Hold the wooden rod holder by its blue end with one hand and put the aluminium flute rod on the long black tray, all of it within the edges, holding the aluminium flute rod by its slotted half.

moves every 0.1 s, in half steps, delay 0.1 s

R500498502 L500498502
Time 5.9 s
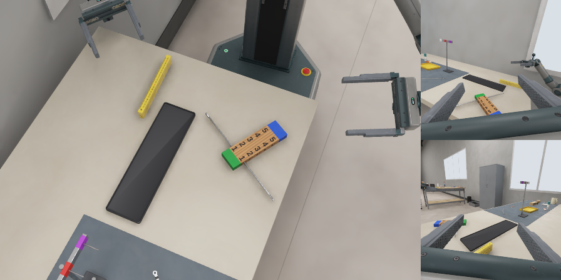C562 R440773473539507408408511462128e454821588 L590760412400507502500472596128e678788487

R508500499502500502500 L495500505500500498500
R517500495504500501500 L487506509499498494500
R540502484511502504500 L472516515500496488500
R564504474518502507492 L457530522502494479497
R587510463526504509500e493494461 L442544529503492471500
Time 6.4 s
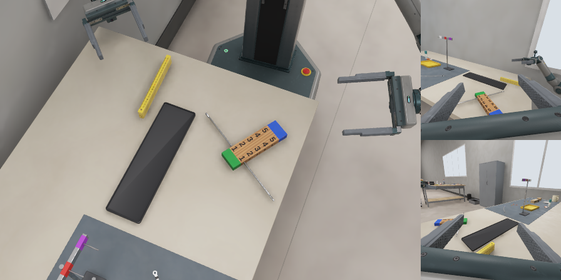C562 R446774470538513408408512464120e453821587 L586763414401513500496472596125e679788488

R604514456532504510480e492492438 L433554535503490465492
R609520453537506511500e493488420 L429560536503488461500
R609522453539506513475e492482404 L429564536502486459491
R602526456539504513500e496476393 L435566533502486457500
R596528459539504513474e503472385 L439566532502486457490
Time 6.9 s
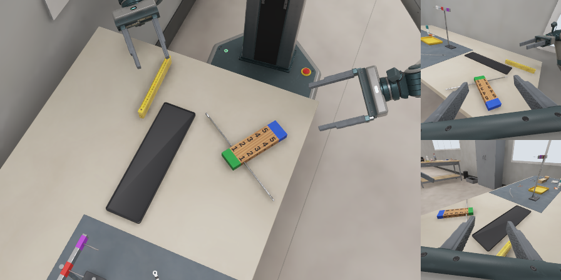C562 R469779459532540414405512471075e452818570 L571777421409541492479473594108e682783487

R587532465539504513500e509470384 L446564529502486457500
R578534469539506513480 L452564525504486456493
R568538475541504513500e501456396 L457564522504486455500
R563540476541504515493e480442406 L463566519504488455497
R553544480541504515500e468434417 L468564516502488455500
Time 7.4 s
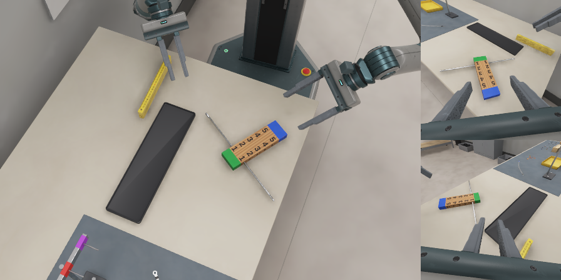C562 R486787452524567430403511478022e452810547 L560792426429569485462481591088e675779477

R544548486541506513500e471434424 L474564513502486455500
R533550490539506513500e477440431 L481562510502486457500
R525550493539504511500e482444438 L487558507502486459500
R516546497534504510500e482446448 L493552503503488463500
R510540500530502509500e480450461 L496542503502490467500
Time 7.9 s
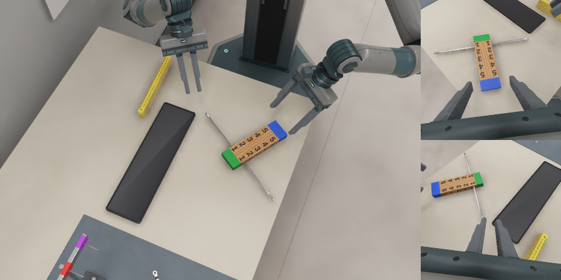C562 R493798448514586452401507485022e447797532 L556805428456587480449494586088e660780468

R505530503522502508500e480458471 L498532502501494473500
R501520504515502505500e482468481 L500520502501496482500
R500512502e488480490 L500512502
R500504502 L500504502501498496500
hold
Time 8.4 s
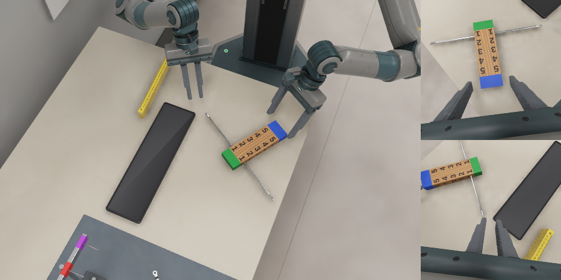C562 R494803448510592462401505487022e444790528 L556810428468593480446500584088e653779465

hold
hold
L500498502
hold
R499496504 L501496504
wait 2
R500498502
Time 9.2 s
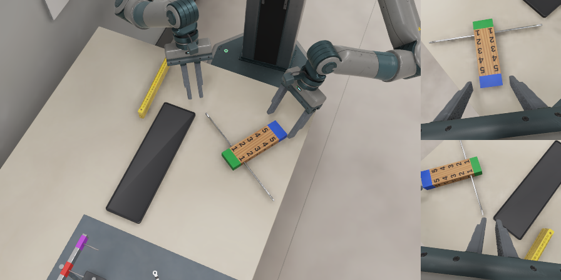C562 R494803449510592462401506487022e443790529 L556810428469593480446500584088e653779465

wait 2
L498506502
L498514500
L496524501
L496532499
L496534499
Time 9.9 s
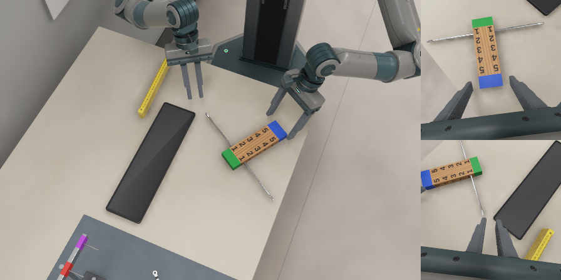C562 R494803449510592462401506487022e444790529 L556814428469593480446500584088e653781466

L496532499
L498524500
L498516500
hold
hold
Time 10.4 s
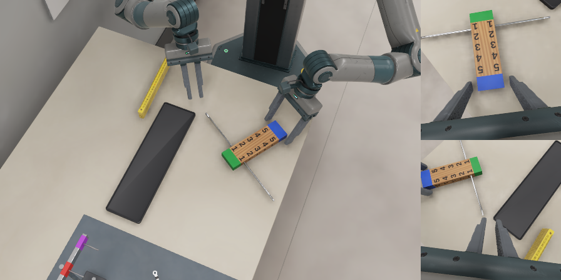C562 R494803449510592462401506487022e444790529 L555820427469593480446500584088e653783467

hold
L500498502500500500460
L500498502500500500460
L500498502500500500460
L500498502500500500490
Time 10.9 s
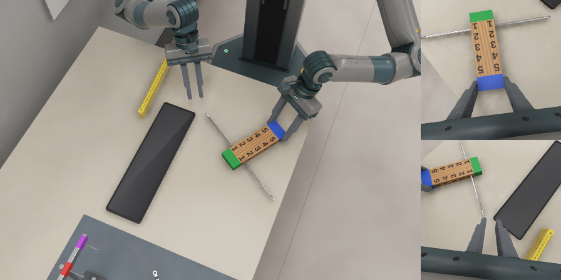C562 R494803449510592462401506487022e444790529 L555820427468593480446500584059e653783467

L500498502500500500490
L500498502500500500490
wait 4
L497488505
L492480514500502500500
L476468533498510500500
L460462557498518500500
L448462579498524500500
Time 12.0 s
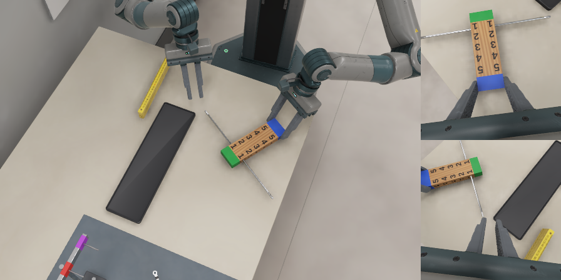C562 R494803449510592462401506487022e444790529 L553817430468593481448500586059e651782466

L440468591500528502500
L435478596500532502500
L431488599500532502500
L431494597500532502500
L434496594500530502500
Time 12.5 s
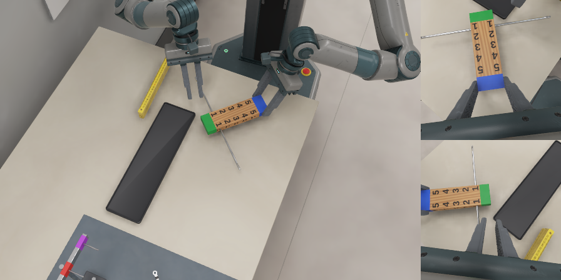C562 R494803449510592462401506487022e444790529 L540812450465593488468500595059e639784463

L442496580500526502500
L452496568500522502500
L464496548500516502500
L478498533500510502500
L489498518
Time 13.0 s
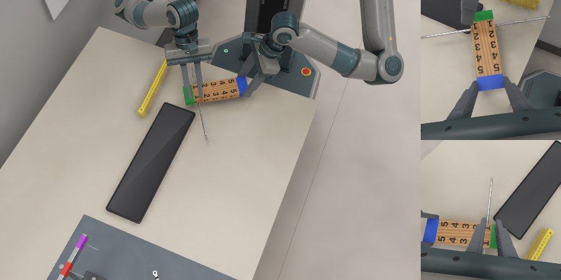C562 R493803449510592462401506487022e444790529 L529812465464593495485500599059e629786462

hold
hold
hold
R502506502e496496501
R502514500e488492502
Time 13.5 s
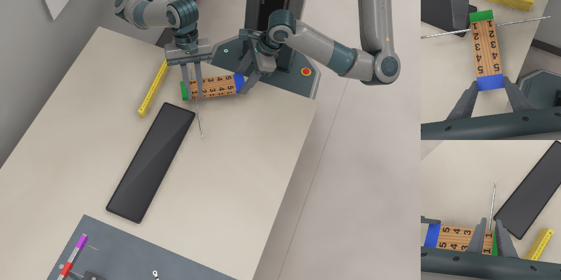C562 R494803449510592462401506487022e443790529 L528812466463593495486500599059e629786463

R502524498500498500500e481486506
R503532495e475484509
R503536495e478486510
R504534497e483490509
R502524498
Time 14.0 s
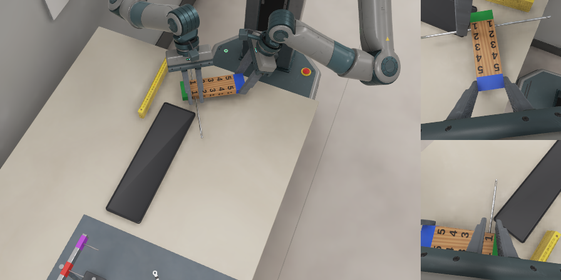C562 R494810447510592462401505486022e439787531 L528812466463593495486500599059e629786463

R500516500500500500500
hold
hold
hold
R502498502500500500478
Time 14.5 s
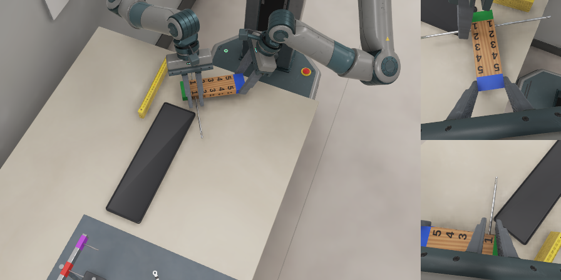C562 R494813447510592462401505486022e438788532 L528812466463593495486500599059e629786463

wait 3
L500496502
hold
hold
R501498496
R503498485
R507498470500498500500
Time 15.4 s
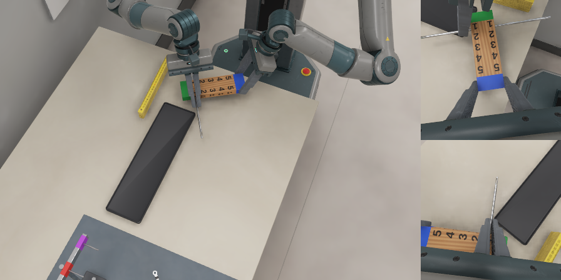C562 R494813447511592462401506486005e439787531 L528812466463593495486500599059e629786463

R512498455500496500500
R515498438
R516498424498496502500
R516498415 L500496502498502502500
R518498411497498505500
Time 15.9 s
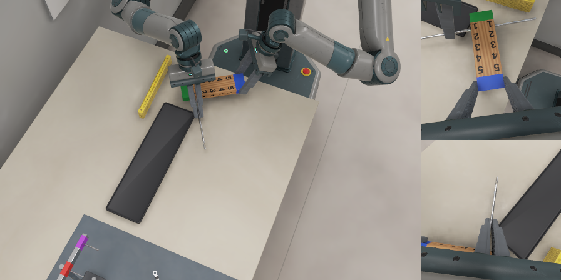C562 R497813434511592463401505484005e445784521 L528812466463593495485500599059e629786463

R517496409497500507500
R517496409497500507500
R518496411497500507500
R516498411497500507500
R516496411497500507500
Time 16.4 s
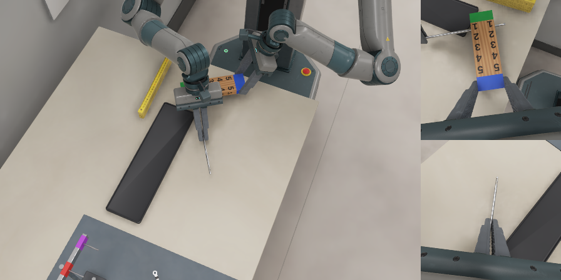C562 R500813414507592462401501484005e456776508 L528812466463593495485500599059e629786463

R516496415
R514496424499500504500
R512496435
R510496445
R507496454
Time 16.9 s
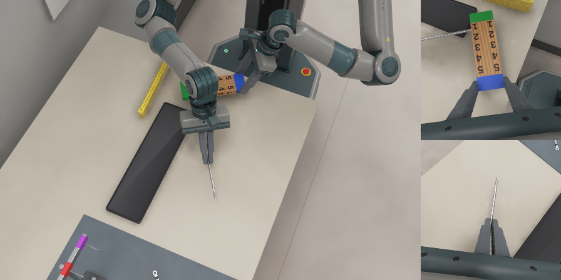C562 R503813396504592462401498483005e468768498 L528812466463593495487500599059e629786463

R504492458 L498498502
R503490463
R497480464 L500498500
R490472467498502500500 L504498497500498500500
R477464474498506500500 L512498488500494500500
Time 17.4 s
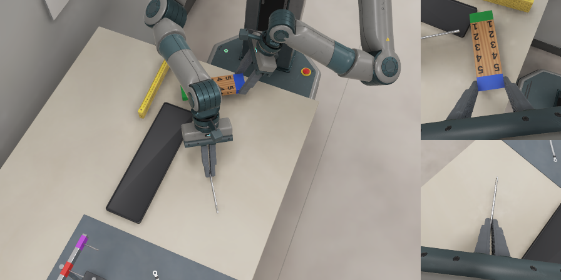C562 R503811387504592462401498484005e475761493 L528812466463593495486500599059e629786463

R464458482498512500500 L523496473500490502500
R444454492500520498500 L538498452500484502500e540500507
R425452500500528498500 L552500433500478502500
R404458510500536498500e467484506 L565504414498472500500
R389464517498542498500e456494514 L573508401498466500500
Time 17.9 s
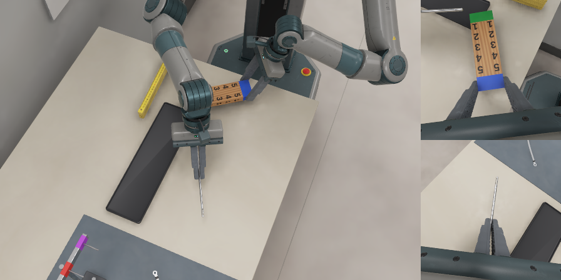C562 R493803384500592461400498497005e471755492 L535812456463593492476499597059e638785464

R377482526498544500500e450506524 L576512396498464500500
R373500530496542501500 L574516398498464500500
R378522533496538501500 L568514406498468500500
R390542531496532501500 L556514418498474500500
R417558526498522498500 L541510439498480500500
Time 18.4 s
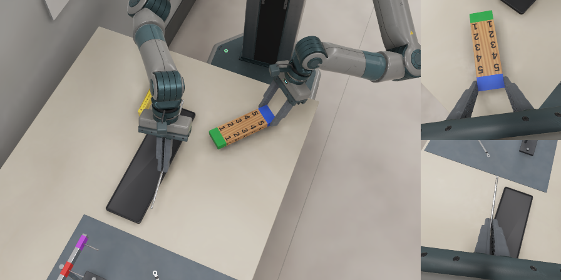C562 R467802389488591461404499527005e458759499 L551816434467593483452499588059e651783466

R444560517498512500500 L525506463498488500500
R472550512500506500500 L515500481498492500500
R487534507
R497518505
hold
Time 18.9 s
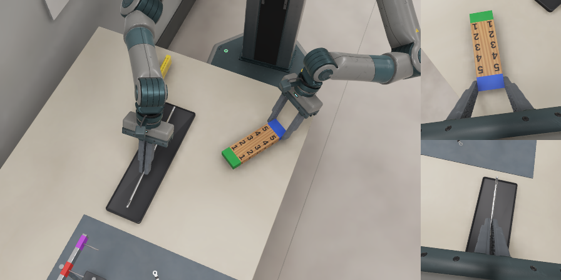C562 R457813392485591461406499535005e456764502 L555817427469593480445500584059e653782467

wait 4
R501496504
hold
hold
hold
R501504504 L498500502
R501510504 L498504502
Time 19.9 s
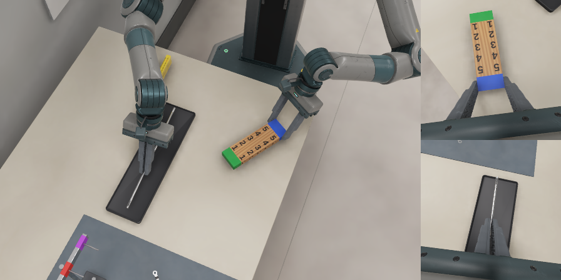C562 R457814392485591461406499535005e456764502 L555817427469593480445500584059e653782467

R501516504 L498506502
R501518504 L498508502
R501518504 L498506502
R501516504 L500506502
R501512504
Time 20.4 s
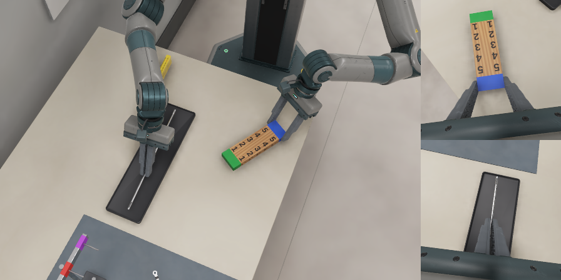C562 R457818392485591461406499535005e456766502 L555819427469593480445500584059e653783467

hold
R498502502
R498500502
L499498504
hold
hold
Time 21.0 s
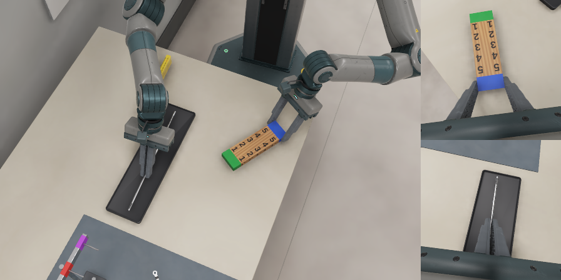C562 R457819392485591461406499535005e456766503 L555820427468592479445500584059e653784468

hold
hold
L498498502
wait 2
R501496504500500500510 L498500502500500498529
R501496504500500500509
hold
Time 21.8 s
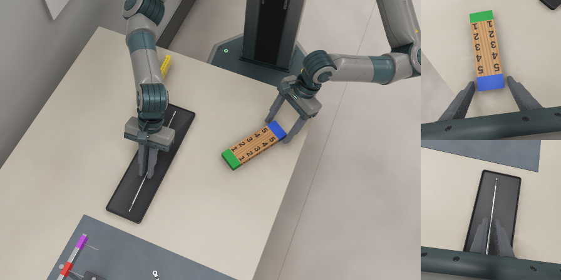C562 R457819392485591461406499535015e456766503 L555820427469593479445500584088e653784467

R498498502 L500498502
R500492502 L500492502
R501482504 L503482504
R502462510 L503460506
R503438518 L505436507
R507416527500500500533e482482501 L507416507
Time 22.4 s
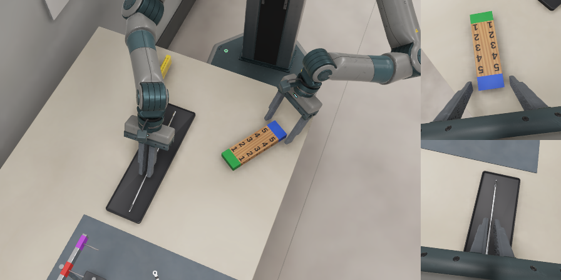C562 R458815393485591461406499535014e455765503 L555816428469593479445500584088e653781466

R509406539e477484506 L510406508
R511410545500500500540 L510410508
R511426547502500500521 L507426507
R508446541502500500507 L505446507
R506466533 L503466504
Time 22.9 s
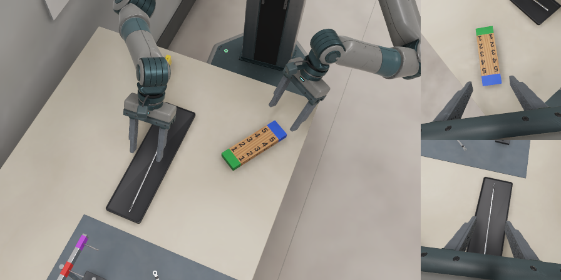C562 R460798401485591461406499535070e448762506 L557798429469593479445501584088e652774461

R504480522 L503480504
R502490512
hold
hold
hold
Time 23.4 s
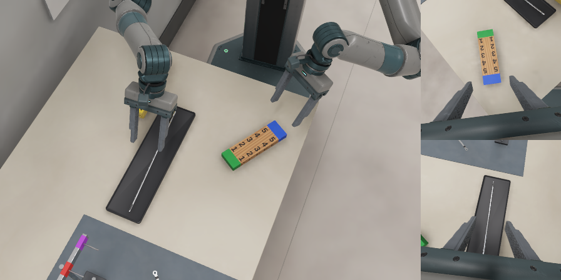C562 R461794404485591462406499535070e447762506 L558795429469593479445500584088e652772460

hold
hold
hold
hold
hold
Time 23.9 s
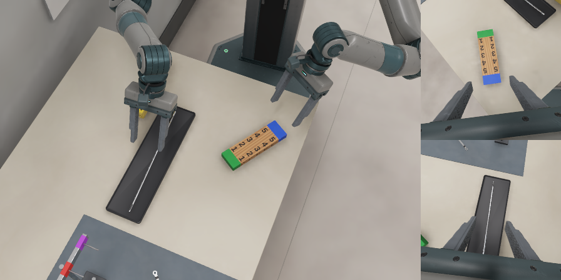C562 R461794404485591462406499535070e447762506 L558795429469593479445500584088e652772460

hold
hold
hold
hold
hold
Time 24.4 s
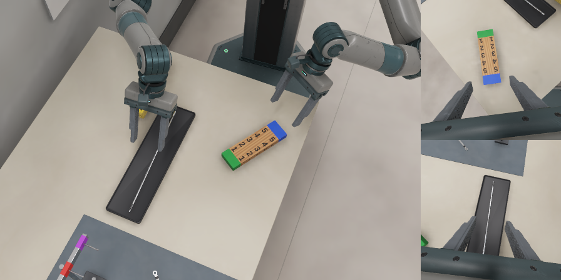C562 R461794404485591462406499535070e447762506 L558795429469593479445500584088e652772460

done
